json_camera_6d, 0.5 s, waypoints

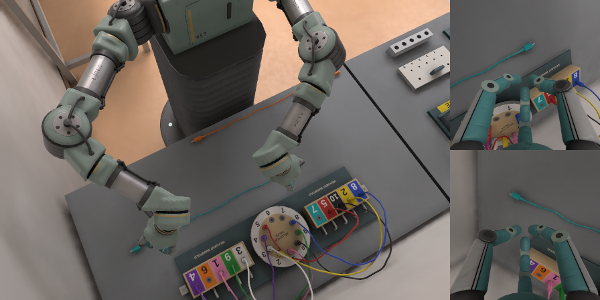R -189 262 913, -30 54 79, 90 -10 42, 15, tips 0 -16 146, 13 8 147, -14 8 147. L 196 74 983, 35 23 91, 76 -64 -14, 15, tips 0 15 146, 14 -8 147, -14 -8 147. Base. Camera 1868, 0 -35 -94
{"right": {"position": [-0.189, 0.262, 0.913], "rotation": [-0.306, -0.837, 0.453, 0.903, -0.105, 0.416], "gripper": 0.015, "thumb": [0.000, -0.016, 0.146], "index": [0.013, 0.008, 0.147], "middle": [-0.014, 0.008, 0.147]}, "left": {"position": [0.196, 0.074, 0.983], "rotation": [-0.549, -0.735, 0.399, 0.757, -0.639, -0.136], "gripper": 0.015, "thumb": [0.000, 0.015, 0.146], "index": [0.014, -0.008, 0.147], "middle": [-0.014, -0.008, 0.147]}, "base": [0.000, 0.000, 0.000]}

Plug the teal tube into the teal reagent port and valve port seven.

{"right": {"position": [-0.238, 0.275, 0.975], "rotation": [-0.483, -0.822, 0.301, 0.691, -0.147, 0.708], "gripper": 0.015, "thumb": [0.000, -0.015, 0.146], "index": [0.013, 0.008, 0.146], "middle": [-0.013, 0.008, 0.147]}, "left": {"position": [0.205, 0.057, 1.056], "rotation": [-0.412, -0.853, 0.321, 0.721, -0.521, -0.457], "gripper": 0.015, "thumb": [0.000, 0.015, 0.146], "index": [0.014, -0.008, 0.147], "middle": [-0.014, -0.008, 0.147]}, "base": [0.000, 0.000, 0.000]}
